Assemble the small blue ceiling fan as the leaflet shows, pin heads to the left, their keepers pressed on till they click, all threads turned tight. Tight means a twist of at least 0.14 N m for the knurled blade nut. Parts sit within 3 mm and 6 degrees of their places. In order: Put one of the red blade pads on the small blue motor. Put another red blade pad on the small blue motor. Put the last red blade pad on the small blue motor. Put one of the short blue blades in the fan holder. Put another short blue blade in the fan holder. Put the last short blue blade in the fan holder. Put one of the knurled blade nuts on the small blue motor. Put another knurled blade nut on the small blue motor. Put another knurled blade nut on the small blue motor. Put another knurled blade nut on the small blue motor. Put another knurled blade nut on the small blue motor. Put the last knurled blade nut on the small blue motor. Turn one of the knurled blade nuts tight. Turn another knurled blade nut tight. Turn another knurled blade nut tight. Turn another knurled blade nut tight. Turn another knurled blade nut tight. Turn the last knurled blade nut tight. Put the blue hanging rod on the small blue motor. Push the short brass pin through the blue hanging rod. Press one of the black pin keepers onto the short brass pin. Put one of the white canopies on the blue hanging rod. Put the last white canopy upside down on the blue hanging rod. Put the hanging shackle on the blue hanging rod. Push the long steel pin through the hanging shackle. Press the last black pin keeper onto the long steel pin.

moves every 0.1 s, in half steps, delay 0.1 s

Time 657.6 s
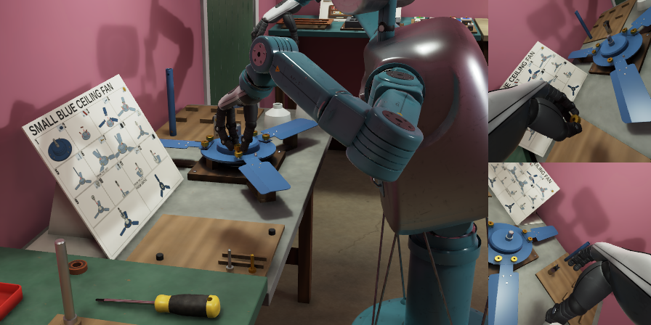C520 R520582693500600500400500497086t515496624i521597625m504598625e587559748 L496603566500600500570500429012t515467625i525440626m506440625e547579488

L516500610500526500500t502488497m500503499
L516502610500528500500t502489497m500503499
L517504608502528501500e411484561
L517508608502526501500t503488496e416482569
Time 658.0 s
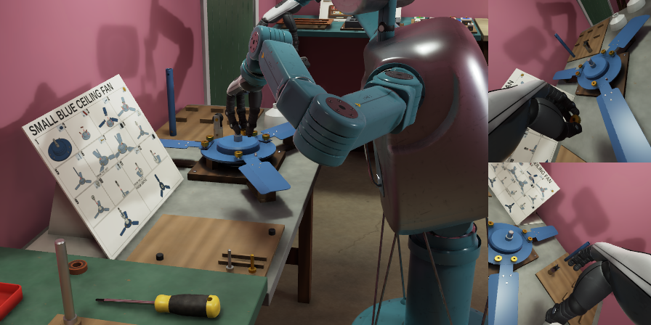C520 R520582693500600500400500497086t515496624i521597625m504598625e587559748 L499604587500600499557499418012t515467625i525440626m506440625e527576499

L517520606502526501500t503487496i497509497e421492572
L516536602502526499500t503486496i497510497m500504499e430500575
L515552593502522499500t503485495i497511496m500505498
L513564584502520501500
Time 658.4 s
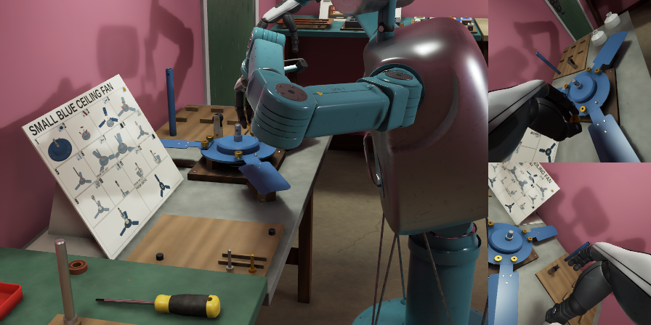C520 R521582693500600500400500497086t515496624i521597625m504598625e587559748 L502613611500600500539500408011t515467625i524440626m506441625e511575515

L511570575500520500500m500504498
L510566565500516500500
L508552541502510501500
L504538518
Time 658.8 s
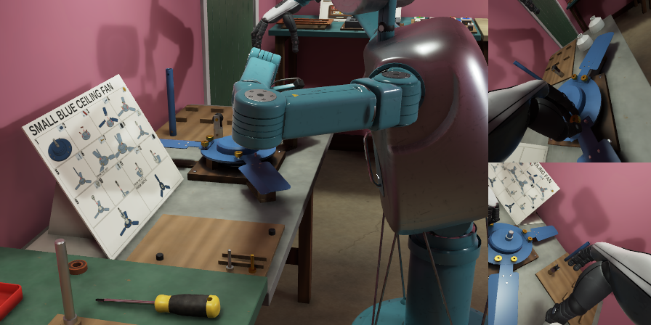C520 R520582693500600500400500497086t515496624i521597625m504598625e587559748 L504624622501600499530499405011t515467625i524440626m506441625e504582527

L499522504t502487496i499510497m500502499
L500508500t502489497i499509497
hold
hold
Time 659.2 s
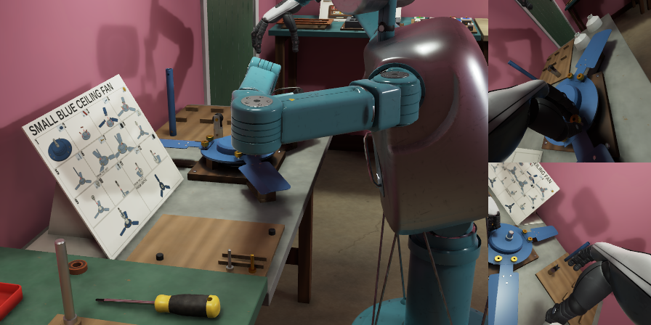C520 R520582693500600500400500497086t515496624i521597625m504598625e587559748 L504627623500600500530500404012t515467625i525440626m506441625e503584527

L499506498
L499512498
L498514499
L498510499
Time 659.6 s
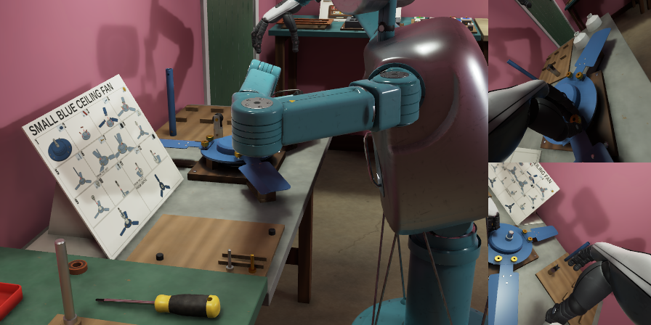C520 R520582693500600500400500497086t515496624i521597625m504598625e587559748 L504629623500600500530500404012t515467625i525440626m506441625e504585527

L500508500
L500508500500504500500
L500506500500516500500
L500502500500532500500
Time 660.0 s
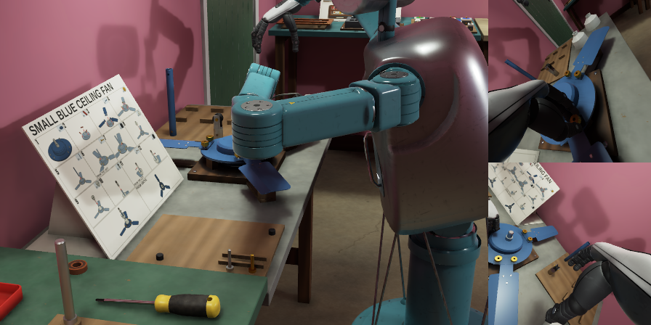C520 R520582693500600500400500497086t515496624i521597625m504598625e587559748 L504630623500600500525500403012t515467625i525440626m506440625e504586527

L500500500500560500500
L498502499500582500500t501488496i498510497
L498502499500596500500t501487496
L499500502499604502500t501486496i497511496m500503499
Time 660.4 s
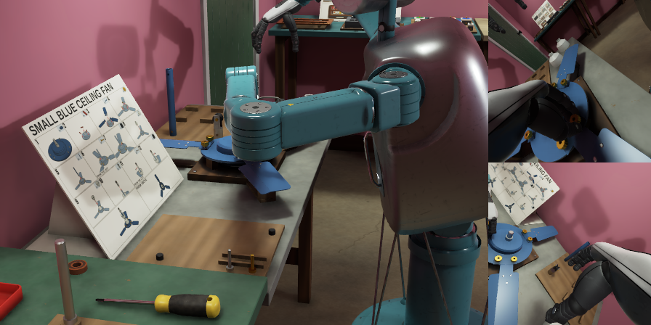C520 R520582693500600500400500497086t515496624i521597625m504598625e587559748 L504630623500600500471500404011t515466624i525439626m506440625e502588530

L499500502499610502500t502486496i497513496m500505499e476510576
L499500502500612500500
L499502502500612500500i498512496
L499502502500614500500e487496604
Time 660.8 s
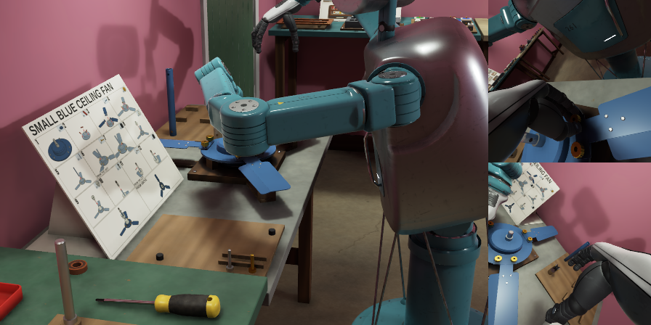C520 R520582693500600500400500497086t515496624i521597625m504598625e587559748 L504630623501600500410501456011t515466625i524440626m507441626e497591548

L500502500499614502500
L502502501499614502500e498460595
L502500501499614502500e504426588
L501500502499614502500e514410580
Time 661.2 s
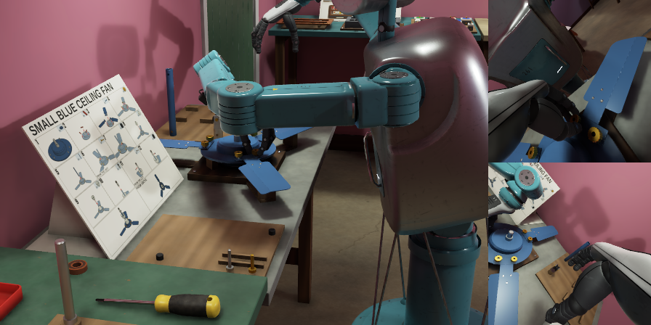C520 R520582693500600500400500497086t515496624i521597625m504598625e587559748 L504630624501600500407501538011t515467625i524440626m507441626e497582569

L500500500499588502500e516430558
L500500500500542500500
L498500499500512500500
Lt501489497i498509497m500501499
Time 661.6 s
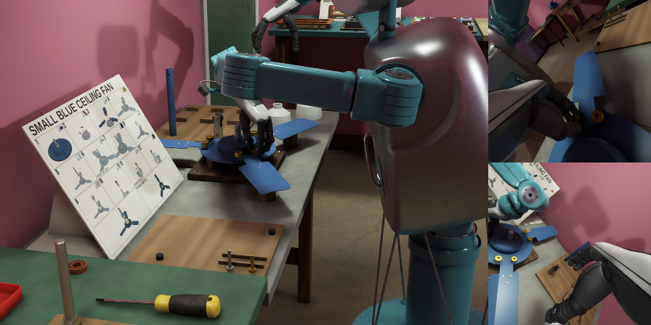C520 R520582693500600500400500497086t515496624i521597625m504598625e587559748 L504630624501600500429501571011t515467625i524440626m507441626e499574576

Lt502488497i498510497m500502499
Ri500501500 Lt502487496
Rt500498500i501503500m500501500
Rt500495500i502506500m501504500
Rt500493499i502507499m502507500 L500502500t502488496
